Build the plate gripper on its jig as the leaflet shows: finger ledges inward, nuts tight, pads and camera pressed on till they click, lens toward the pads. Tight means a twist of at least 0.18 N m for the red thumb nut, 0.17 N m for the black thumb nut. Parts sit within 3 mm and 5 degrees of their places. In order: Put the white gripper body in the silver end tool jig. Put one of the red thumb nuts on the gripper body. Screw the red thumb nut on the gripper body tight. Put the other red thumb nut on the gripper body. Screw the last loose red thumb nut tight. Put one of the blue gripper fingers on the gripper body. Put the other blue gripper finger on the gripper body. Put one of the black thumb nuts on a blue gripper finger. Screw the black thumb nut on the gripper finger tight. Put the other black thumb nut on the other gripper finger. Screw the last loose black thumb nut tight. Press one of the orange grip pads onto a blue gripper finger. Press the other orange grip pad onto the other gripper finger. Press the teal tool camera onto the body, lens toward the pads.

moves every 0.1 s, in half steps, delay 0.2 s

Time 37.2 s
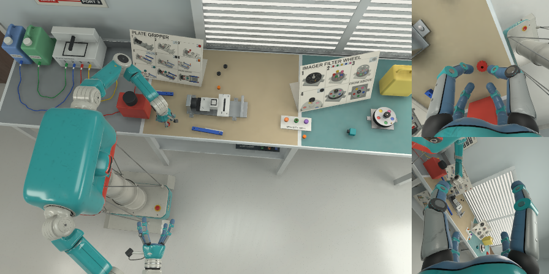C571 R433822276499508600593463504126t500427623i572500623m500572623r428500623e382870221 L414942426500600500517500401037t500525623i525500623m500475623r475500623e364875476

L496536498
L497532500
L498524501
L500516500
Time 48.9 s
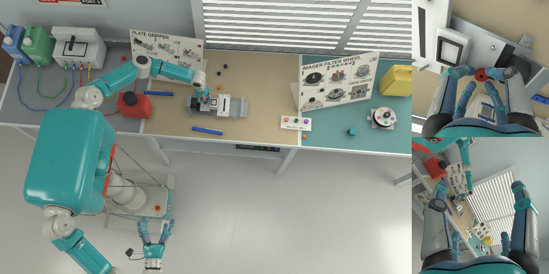C571 R433822276499508600593464504126t500427623i572500623m500572623r428500623e382870221 L467938459506600500471501404028t500521623i521500623m500479623r479500623e395862467

L498498501493384500500t500501500e494516495
L498498501492384499500
L497498500490386500500
L497498500491384502500
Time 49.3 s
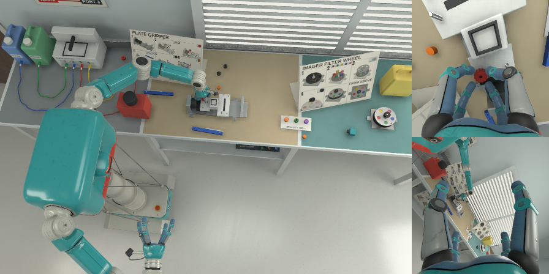C571 R433822276499508600593464504126t500427623i572500623m500572623r428500623e382870221 L467938459507600499553496416030t500522623i522500623m500478623r478500623e394865466

L497498500493386500500
L500496500493384500500
L500496500490386500500
L497498500490386500500
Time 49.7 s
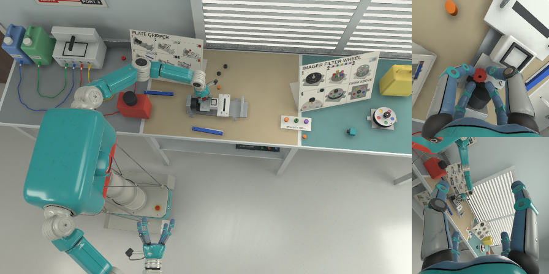C571 R433822276499508600593464504126t500427623i572500623m500572623r428500623e382870221 L467938459507600499599493486030t500522623i522500623m500478623r478500623e394867465

L496498501493384500500e495518494
L498498501493386500500
L499498498491386502500
L498498501491384502500
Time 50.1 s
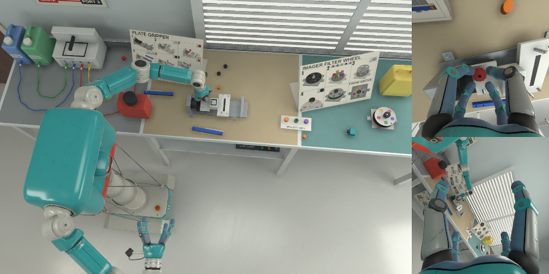C571 R433822276499508600593463504126t500427623i572500623m500572623r428500623e382870221 L467938459507600499575495566030t500522623i522500623m500478623r478500623e393870464

L498498501491384502500
L497496500493386500500
L499496498493384500500e496520488
L499498498492386499500
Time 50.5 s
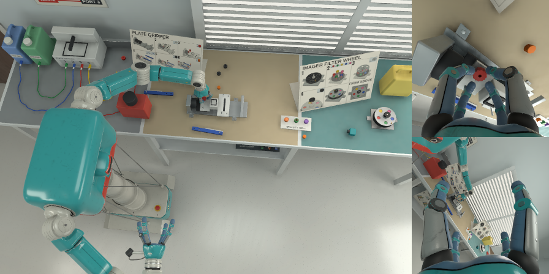C571 R433822276499508600593464504126t500427623i572500623m500572623r428500623e382870221 L467938459507600499499501600030t500522623i522500623m500478623r478500623e392873462

L498500501490386500500
L498502501491388502500
L497508500494410502500
L499510498496436501500
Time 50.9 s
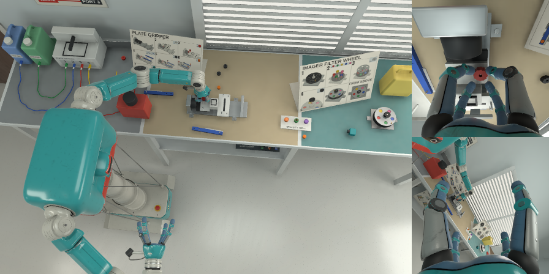C571 R433822276499508600593464504126t500427623i572500623m500572623r428500623e382870221 L467938459507600499425506565030t500522623i522500623m500478623r478500623e392877460

L498506501497466500500
hold
L500498500500498500500m500498501
L500498500m500497501
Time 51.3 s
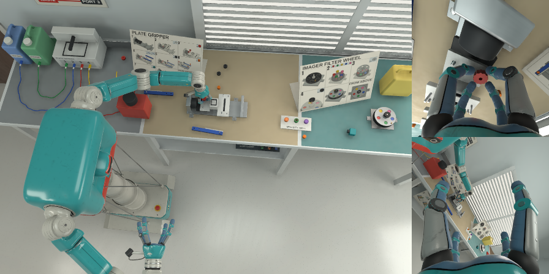C571 R433822276499508600593463504126t500427623i572500623m500572623r428500623e382870221 L467940459507600499408507539029t500522623i522500623m500480622r478500623e392878458

Lt500496500i496500500m500502501r504500500
L500498500502506499500t500495500i495500500m500503501r505500500
L500498500502514499500t500495500i495500500m500504500r505500500
L498498501503532500500t500499500i495500500m500505500r505500500
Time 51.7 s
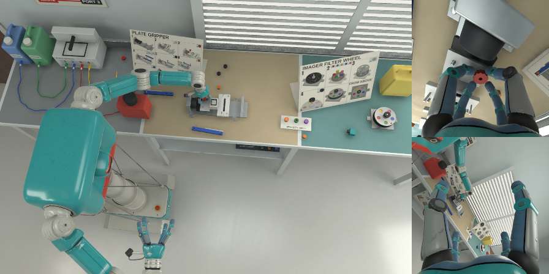C571 R433822276499508600593463504126t500427623i572500623m500572623r428500623e382870220 L467940459507600500409507541025t500519623i520500623m500481623r481500623e392878458

L497498500503552500500t500501500i499500500m500505500r501500500
L498498501506578501500t500493497i491500496m500509496r509500496
L498498501507600500500t500486493i483500490m500517490r518500490e502490506
L498498501509610498500t500482490i476500485m500523484r525500484
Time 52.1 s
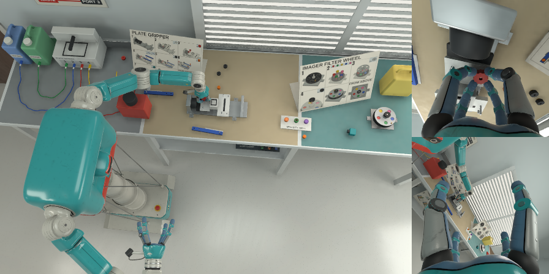C571 R433822276499508600593464504126t500427623i572500623m500572623r428500623e382870220 L467940459507600499431505573022t500519623i518500623m500483624r482500624e392876460

L498496501509616498500t500483491i477500486m500523486r524500486
L500496500509616498500
L500496500509614498500i478500487m500522487
L500494500509616498500
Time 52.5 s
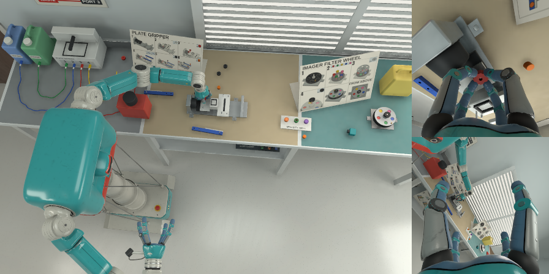C571 R433822276499508600593463504126t500427623i572500623m500572623r428500623e382870221 L467940459507600499508500600019t500517623i516500622m500484622r484500623e392873462

L500494500509616498500
L500494500507614500500
L500494500509614498500e505492504
L502494499508616497500
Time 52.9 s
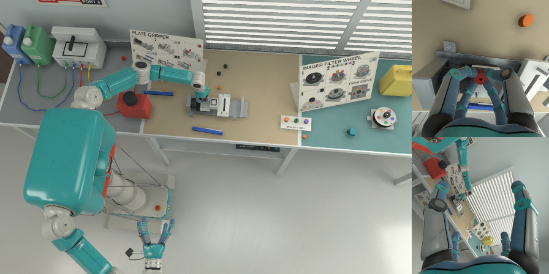C571 R433822276499508600593464504126t500427623i572500623m500572623r428500623e382870221 L467940459506600499581496559019t500517623i516500622m500485622r484500623e393870464

L502494499508614497500
L502494499509614498500
L502494499509616498500
L502494499509616498500
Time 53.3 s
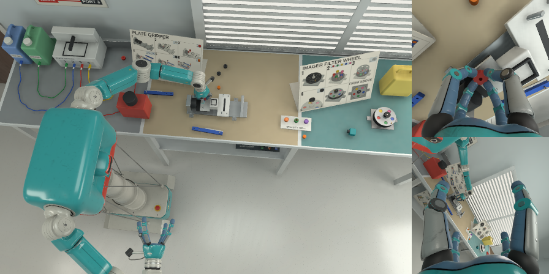C571 R433822276499508600593463504126t500427623i572500623m500572623r428500623e382870221 L467940459506600499597494478019t500517623i516500623m500484622r484500623e394868464

L502494499508616497500
L502494499508614497500
L502494499508614497500
L502494499509616498500e503496500
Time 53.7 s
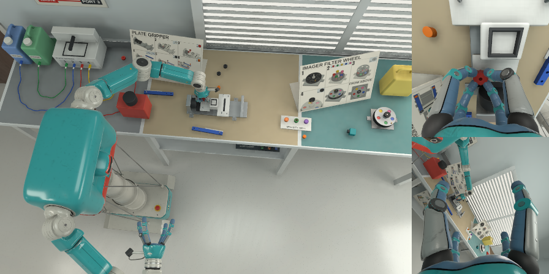C571 R433822276499508600593463504126t500427623i572500623m500572623r428500623e382870221 L467940459506600499547497412019t500517623i517500623m500484622r484500622e395865465

L500494497509614498500
L500496497508614497500
L500496497508616497500
L500494497509616498500
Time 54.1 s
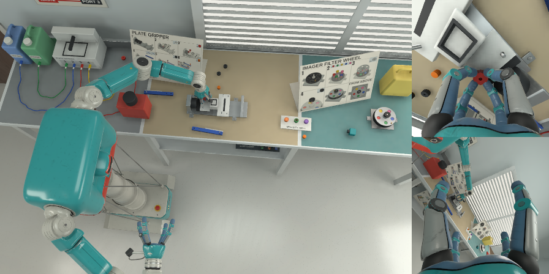C571 R433822276499508600593464504126t500427623i572500623m500572623r428500623e382870221 L467940459506600500464502407019t500517623i517500623m500484622r484500622e395863466

L500494497507610500500
L500494497506592498500
L500494497504568499500
L500494497502536499500
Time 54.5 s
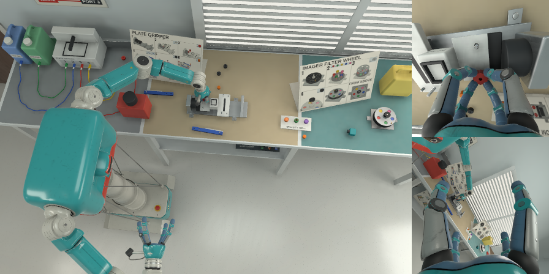C571 R433822276499508600593464504126t500427623i572500623m500572623r428500623e382870221 L467940459507600500408506461019t500517623i517500623m500484623r484500622e396861466

L500494497502514499500i477501486r523501487
hold
hold
L499492498499492498500t500487494i482501491m500517491r518501491
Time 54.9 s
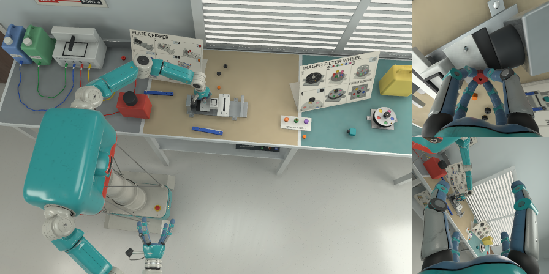C571 R433822276499508600593464504126t500427623i572500623m500572623r428500623e382870221 L467940459506600500403506477019t500517623i516500623m500484623r484500623e396861466

L499488498497484500500t500496498i494500497m500506497r506500497
L499484498497468500500t500501500i501500500m500499500r499500500
L500482497496448498500t500502500i502500500m500498500r498500500
L499484498494420499500t500503500i503500500m500497500r498500500e494506502
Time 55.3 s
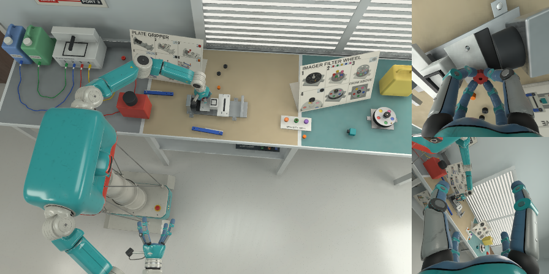C571 R433822276499508600593464504126t500427623i572500623m500572623r428500623e382870221 L467940459506600500407506465022t500519623i517500623m500483623r482500623e396861466

L496494501491398502500i504500500m500496500r497500500
L497500502491388502500m500496500
L498498501493386500500t500501500i502500500
L497498500493386500500r498500500
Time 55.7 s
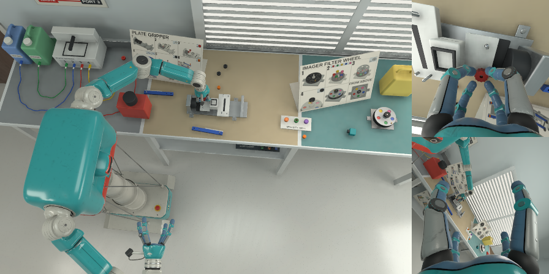C571 R433822276499508600593464504126t500427623i572500623m500572623r428500623e382870221 L468938459506600500451503413028t500521623i520500623m500480623r479500623e395862467

L497498500490384500500i501500500r499500500
L498498501490386500500m500499500
L497498502491384502500e494514495
L497498500493384500500
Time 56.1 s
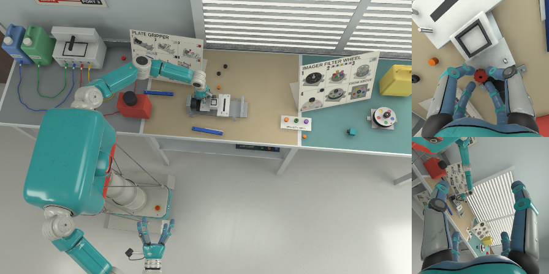C571 R433822276499508600593464504126t500427623i572500623m500572623r428500623e382870220 L467938459506600499534497406030t500522623i522500623m500478623r478500623e395863466

L497498500493384500500
L498498501491384502500
L500496500490384500500
L499496498493384500500
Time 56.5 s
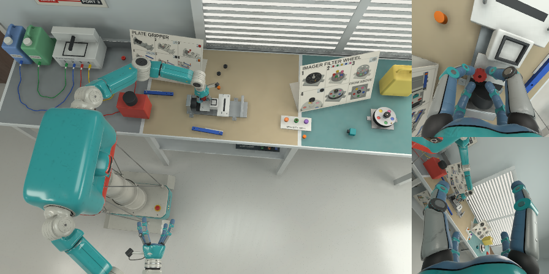C571 R433822276499508600593463504126t500427623i572500623m500572623r428500623e382870221 L467938459506600499593494465031t500522623i522500623m500478623r478500623e394866465

L497496500493386500500
L497498500493384500500e495518494
L498498501491386502500
L500498500490386500500
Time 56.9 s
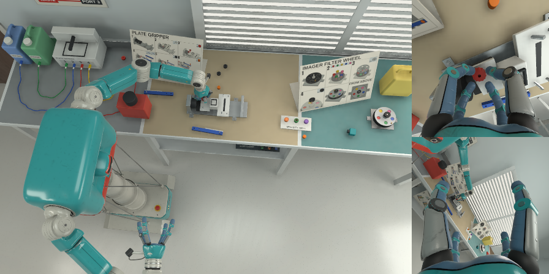C571 R433822276499508600593463504126t500427623i572500623m500572623r428500623e382870221 L467938459507600499587494549031t500522623i522500623m500478623r478500623e393869464

L498498501493386500500
L497498500493386500500
L497496500491384502500e496520488
L497496500490386500500
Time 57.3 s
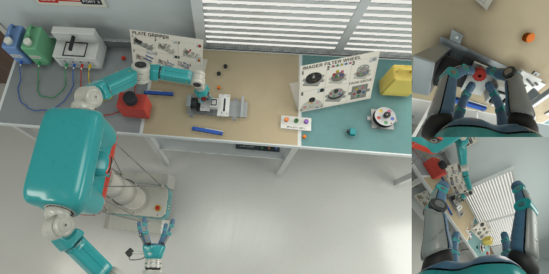C571 R433822276499508600593464504126t500427623i572500623m500572623r428500623e382870221 L467938459507600499520499598031t500522623i522500623m500478623r478500623e392872463

L497498500493386500500
L498500501493386500500
L500502500491388502500
L500508500493408500500
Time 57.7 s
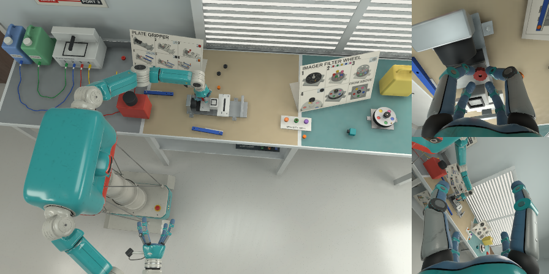C571 R433822276499508600593464504126t500427623i572500623m500572623r428500623e382870221 L467938459507600500440505580031t500522623i522500623m500478623r478500623e392876461

L500510500496436501500
L497506500497466500500
hold
L500500500500498500500m500498501
